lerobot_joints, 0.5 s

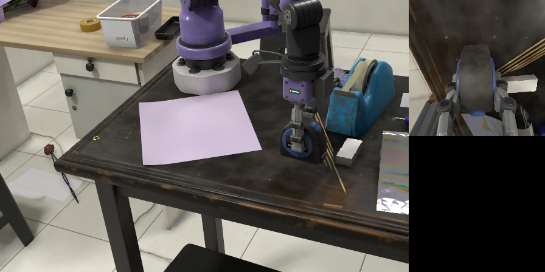R joints -4 42 74 0 63 -34, 408 29 68, 1 0 -100, -61 79 -1, 31. Camera 1112 -337 572, -82 23 -53, 33 94 -10
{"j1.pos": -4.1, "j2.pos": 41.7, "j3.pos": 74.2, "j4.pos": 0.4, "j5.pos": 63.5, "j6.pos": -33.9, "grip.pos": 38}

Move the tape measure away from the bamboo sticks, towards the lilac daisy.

{"j1.pos": -7.1, "j2.pos": 21.7, "j3.pos": 106.9, "j4.pos": 0.3, "j5.pos": 51.5, "j6.pos": -1.4, "grip.pos": 24}
